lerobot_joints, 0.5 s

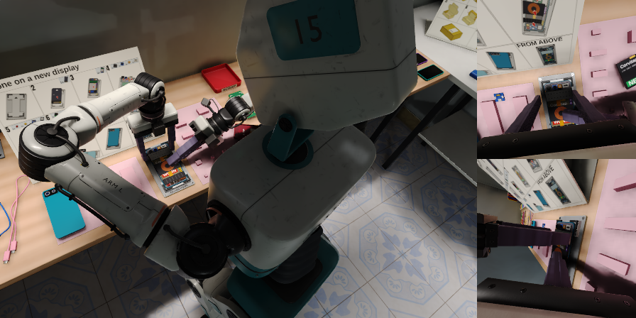R joints 75 44 -99 123 -118 21 -81, 385 60 856, 18 84 -51, -10 -50 -86, 0. L joints 109 22 -112 99 -74 74 -121, 440 72 863, 0 1 -100, -21 -98 -1, 80. Torso joints 289. Base. Camera -91 364 1665, 35 -47 -81, -69 -71 12
{"right_j1.pos": 74.9, "right_j2.pos": 44.2, "right_j3.pos": -99.0, "right_j4.pos": 122.9, "right_j5.pos": -118.2, "right_j6.pos": 21.0, "right_j7.pos": -81.1, "right_grip.pos": 0, "left_j1.pos": 108.8, "left_j2.pos": 21.8, "left_j3.pos": -112.0, "left_j4.pos": 98.7, "left_j5.pos": -74.1, "left_j6.pos": 73.7, "left_j7.pos": -120.9, "left_grip.pos": 63, "t1.pos": 288.8, "forward.pos": 0.0, "left.pos": 0.0, "turn_left.pos": 0.0}

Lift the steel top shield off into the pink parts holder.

{"right_j1.pos": 74.3, "right_j2.pos": 42.9, "right_j3.pos": -99.6, "right_j4.pos": 121.6, "right_j5.pos": -118.6, "right_j6.pos": 22.5, "right_j7.pos": -80.8, "right_grip.pos": 0, "left_j1.pos": 107.5, "left_j2.pos": 20.7, "left_j3.pos": -112.2, "left_j4.pos": 98.1, "left_j5.pos": -75.0, "left_j6.pos": 72.6, "left_j7.pos": -120.3, "left_grip.pos": 63, "t1.pos": 287.8, "forward.pos": 0.0, "left.pos": -0.1, "turn_left.pos": 0.0}
